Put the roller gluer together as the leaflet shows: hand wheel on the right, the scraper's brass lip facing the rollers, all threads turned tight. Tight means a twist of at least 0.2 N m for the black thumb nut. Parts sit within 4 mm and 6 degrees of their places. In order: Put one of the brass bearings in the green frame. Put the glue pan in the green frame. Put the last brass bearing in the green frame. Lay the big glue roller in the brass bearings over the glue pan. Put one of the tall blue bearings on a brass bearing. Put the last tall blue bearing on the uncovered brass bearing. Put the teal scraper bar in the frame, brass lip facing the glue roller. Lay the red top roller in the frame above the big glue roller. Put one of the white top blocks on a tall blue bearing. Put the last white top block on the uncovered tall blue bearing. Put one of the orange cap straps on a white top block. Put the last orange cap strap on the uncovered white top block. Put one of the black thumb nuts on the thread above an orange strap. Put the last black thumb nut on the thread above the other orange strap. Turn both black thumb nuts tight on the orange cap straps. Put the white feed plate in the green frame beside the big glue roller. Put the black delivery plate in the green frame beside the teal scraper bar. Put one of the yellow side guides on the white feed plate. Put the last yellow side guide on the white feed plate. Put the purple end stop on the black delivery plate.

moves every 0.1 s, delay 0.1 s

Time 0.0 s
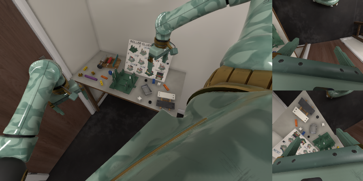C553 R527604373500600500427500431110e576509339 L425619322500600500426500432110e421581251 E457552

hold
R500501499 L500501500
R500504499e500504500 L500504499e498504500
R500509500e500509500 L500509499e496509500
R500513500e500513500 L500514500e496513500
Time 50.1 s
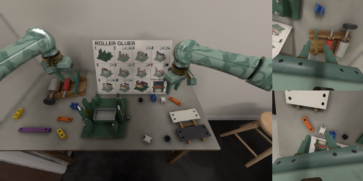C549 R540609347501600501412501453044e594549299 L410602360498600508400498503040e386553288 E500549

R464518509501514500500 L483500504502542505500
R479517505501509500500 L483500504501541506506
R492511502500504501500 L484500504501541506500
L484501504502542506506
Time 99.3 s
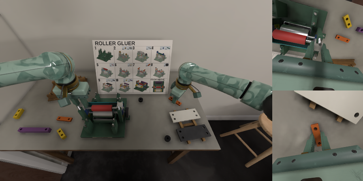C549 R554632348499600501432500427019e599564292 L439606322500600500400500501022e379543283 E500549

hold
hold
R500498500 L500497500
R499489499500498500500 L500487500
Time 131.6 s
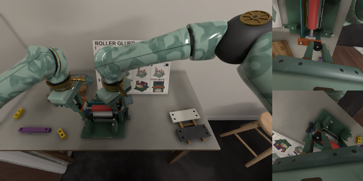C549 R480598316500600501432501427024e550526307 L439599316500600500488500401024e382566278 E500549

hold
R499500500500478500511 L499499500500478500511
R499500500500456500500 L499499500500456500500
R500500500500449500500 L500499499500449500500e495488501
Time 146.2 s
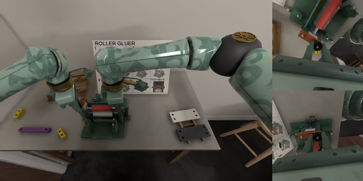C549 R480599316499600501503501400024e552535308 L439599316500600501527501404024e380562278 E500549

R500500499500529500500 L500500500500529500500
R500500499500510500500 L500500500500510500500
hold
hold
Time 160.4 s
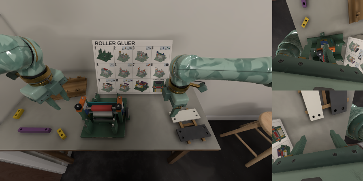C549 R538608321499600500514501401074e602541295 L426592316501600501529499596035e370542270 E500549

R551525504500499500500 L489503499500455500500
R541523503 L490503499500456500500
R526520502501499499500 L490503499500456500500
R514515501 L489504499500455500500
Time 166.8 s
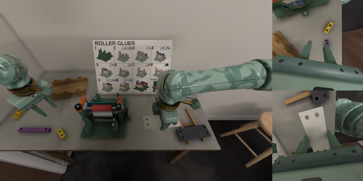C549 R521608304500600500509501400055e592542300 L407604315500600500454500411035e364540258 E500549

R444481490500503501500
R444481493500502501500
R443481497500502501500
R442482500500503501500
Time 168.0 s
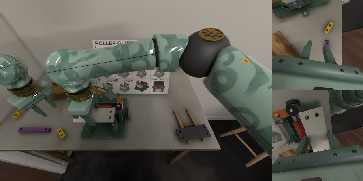C549 R460596304500600500500500400055e531532303 L407604315500600500454500411035e364540258 E500549

R501527500
R501519500
R501510500
hold
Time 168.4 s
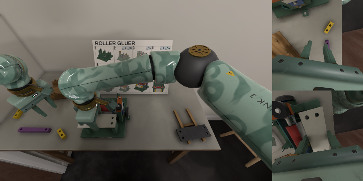C549 R460607304500600500500500400055e531540303 L407604315500600500454500411035e364540258 E500549

hold
hold
hold
R500501502
R500504504
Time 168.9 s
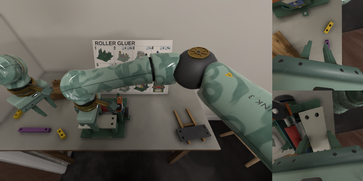C549 R460608304500600500500500400055e531541303 L407604315500600500454500411035e364540258 E500549

R500506503
R500508500
R500510499
R500511499
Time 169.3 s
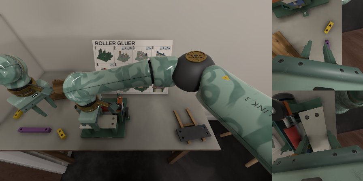C549 R460612305500600500500500400055e531543303 L407604315500600500454500411035e364540258 E500549

R500509500
R500506500
R500503499
R500501499
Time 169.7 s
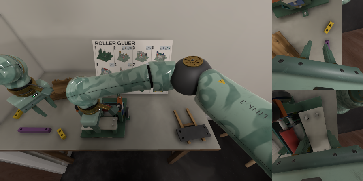C549 R460615306500600500500500400055e530546303 L407604315500600500454500411035e364540258 E500549

hold
hold
R501501500500500500510
R501501500500501500507
hold
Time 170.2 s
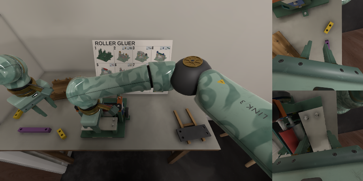C549 R460616306500600501500501400065e530546303 L407604315500600500454500411035e364540258 E500549

hold
R500492499500499500500
R499479499
R500471499
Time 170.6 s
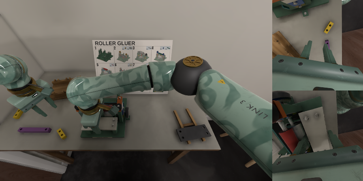C549 R460613305500600501500501400062e531543303 L407604315500600500454500411035e364540258 E500549

R502472499
R510478495
R523486487500499499500
R538495481500498498500e532492509
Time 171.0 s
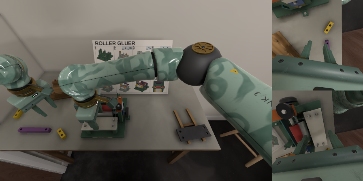C549 R461603305500600501500501400062e533537304 L407604315500600500454500411035e364540258 E500549

R551501478500498497500e540494509
R558504480500498496500e544494507
R561506482500497496500
R562508485500497495505
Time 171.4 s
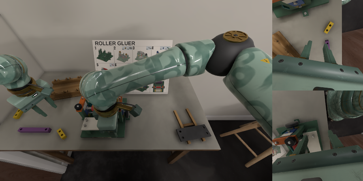C549 R482603296503600502503502400062e550534307 L407604315500600500454500411035e364540258 E500549

R563509489499497495500
R563510493499497495504
R563510496500497495500e555505491
R563510499500497495503
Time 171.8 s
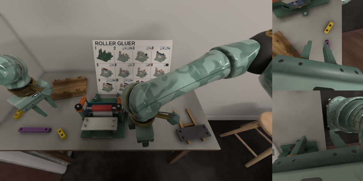C549 R509607291509600502508502400071e572533307 L407604315500600500454500411035e364540258 E500549

R563512502500497495500
R563513506500497496500
R562513510500497496500
R559514513500497495500
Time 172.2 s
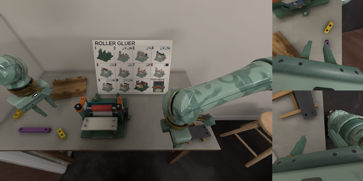C549 R536611292514599503512502401074e597536297 L407604315500600500454500411035e364540258 E500549

R555516516500498496500
R545517516500498497500
R531516513500499497500
R518513508
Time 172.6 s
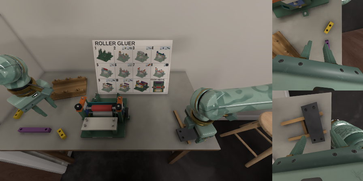C549 R559618299518598504516501401074e616541282 L407604315500600500454500411035e364540258 E500549

hold
R502501500
hold
hold
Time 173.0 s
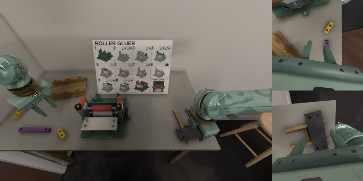C549 R564621301520598504516500401074e618542280 L407604315500600500454500411035e364540258 E500549

R500507501501499500500
R500513501
R500516500
R499516500
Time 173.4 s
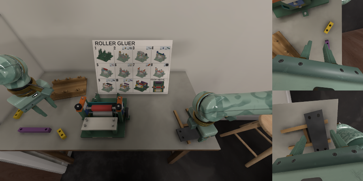C549 R564625301520598504516501401074e618544280 L407604315500600500454500411035e364540258 E500549

R499512500
R500507500
R500503499
R500502499
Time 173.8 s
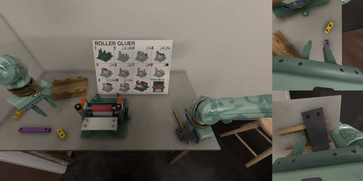C549 R564630301520598504516501401074e616548281 L407604315500600500454500411035e364540258 E500549

hold
hold
R500499500500500500460
R500499500500500500460
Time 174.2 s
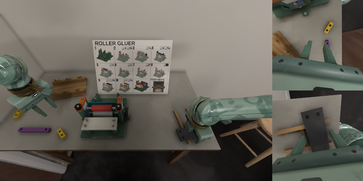C549 R563630301520598504516501401071e616548281 L407604315500600500454500411035e364540258 E500549

R500499500500500500460
R500499500500500500490
R500499500500500500490
R500500499500500500490
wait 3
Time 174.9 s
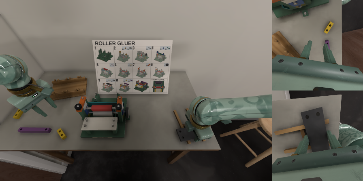C549 R563630301520598504516501401055e616548281 L407604315500600500454500411035e364540258 E500549

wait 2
R499489500
R496479502500501500500
R487472508500504500500
R476469515500507500500
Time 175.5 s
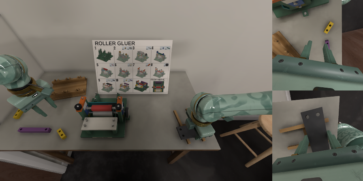C549 R562624302520598504515501401055e616545281 L407604315500600500454500411035e364540258 E500549

R465469522500510500500
R459469526500512501500
R457470528500513501500
R457472528500513500500
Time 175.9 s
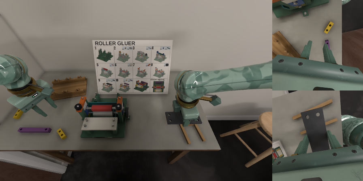C549 R547611312520598501499501400055e605536293 L407604315500600500454500411035e364540258 E500549

R456473528500514500500
R455474529500514501500
R455475529501513500500
R455476529501513500500
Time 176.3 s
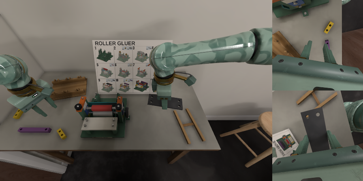C549 R527599325519598496478500403055e585527303 L407604315500600500454500411035e364540258 E500549

R456478528501512500500
R459481527501510500500
R467486522501508500500
R476491516501505500500
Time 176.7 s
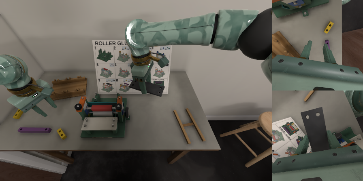C549 R508590337519598492461500408055e562523306 L407604315500600500454500411035e364540258 E500549

R488496509501502500500
hold
hold
hold
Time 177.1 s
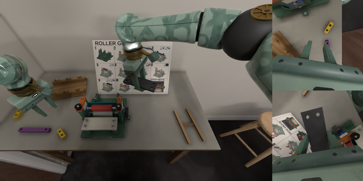C549 R503588340519598492458501409055e553523306 L407604315500600500454500411035e364540258 E500549

hold
hold
B501499504
B502497515
B505493530
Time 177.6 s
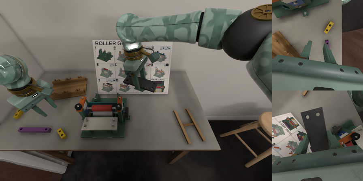C549 R503588340519598492458501409055e553523306 L407604315500600500454500411035e364540258 E500549

B508490544
B510487556
R500499500 B511486564
B512485568
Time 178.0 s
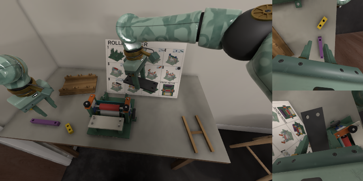C549 R503589340519598492458501409055e553523306 L407604315500600500454500411035e364540258 E500549

B513485568
B512486564
B510487556
B508490546
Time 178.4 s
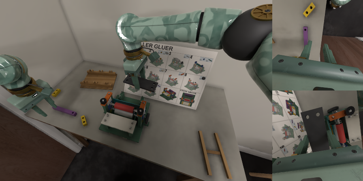C549 R503588340519598492458501409055e553523306 L407604315500600500454500411035e364540258 E500549

B505493532
B503496517
hold
hold
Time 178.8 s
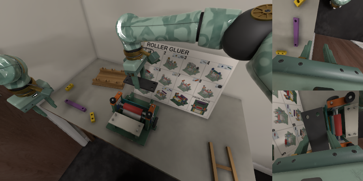C549 R503588340519598492458501409055e553523306 L407604315500600500454500411035e364540258 E500549

hold
hold
R501518500
R503536500500501500500
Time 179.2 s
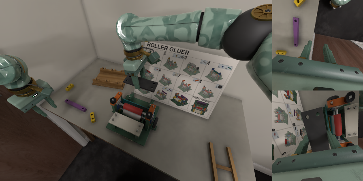C549 R503588340519598492458501409055e553523306 L407604315500600500454500411035e364540258 E500549

R504542500
R503539500500501500500
R501530499
R500519499
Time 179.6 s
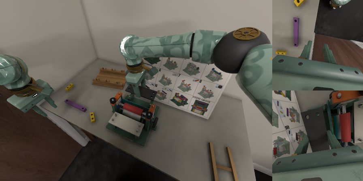C549 R504605341519598491457500410055e553534308 L407604315500600500454500411035e364540258 E500549

R501509500
R501503499
hold
hold
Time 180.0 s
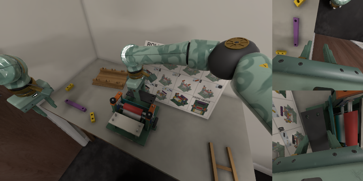C549 R505611341519598492457501410055e553538308 L407604315500600500454500411035e364540258 E500549

hold
hold
R500498500
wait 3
R500501499
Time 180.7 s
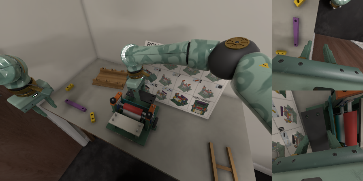C549 R505611341519598492457501410055e553538308 L407604315500600500454500411035e364540258 E500549

R500503499
R500506499
R500508500
R500510500
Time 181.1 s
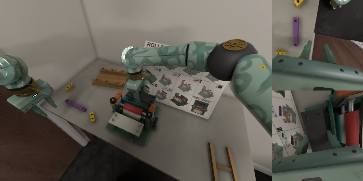C549 R505613341519598492457501410055e553539308 L407604315500600500454500411035e364540258 E500549

R500511499
R500509499
R500506500
R500504500
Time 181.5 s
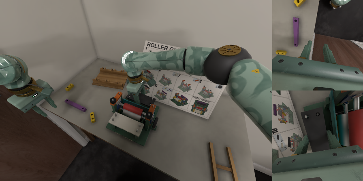C549 R504617341519598492457501410055e552542308 L407604315500600500454500411035e364540258 E500549

hold
hold
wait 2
R501500499500500500510
R501500499500499500507
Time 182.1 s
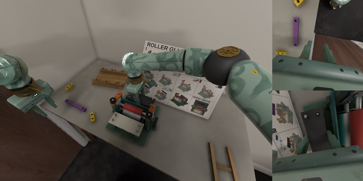C549 R504618341518598492457500410055e552543308 L407604315500600500454500411035e364540258 E500549

hold
R500499500500500500500
R500492500 L510501501500505500500
R500479500 L529505505500513500500
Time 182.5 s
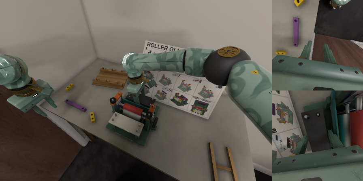C549 R505618341518598492457500410062e552543308 L407604315500600500454500411035e364540258 E500549

R501469500 L545511509500521500503
R503466498500501501500 L553518511500528500500
R512466493501501502500 L554525510500531500500
R526465485502500503500e541468496 L551529509501530500500
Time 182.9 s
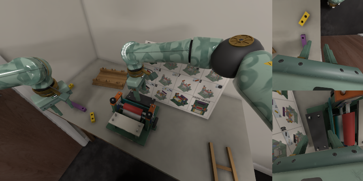C549 R505607340518598492457501410062e555535308 L425609319500600500430500429038e371543272 E500549

R539469477502500505522 L540529507501525500500
R547477472502500506500 L524525503501517499500
R551487470502500506530 L511518501501510499503
R552496470502500505500 L504508501
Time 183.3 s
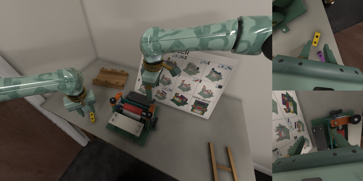C549 R520594331511599497457501410084e578523304 L442621322500600500409500459038e382551284 E500549

R551507470501500505500
R548516472501500505500 L500499500500500500500
R537521478501500504500 L499499499500500500503
R523523486501500502500 L499499499500500500503
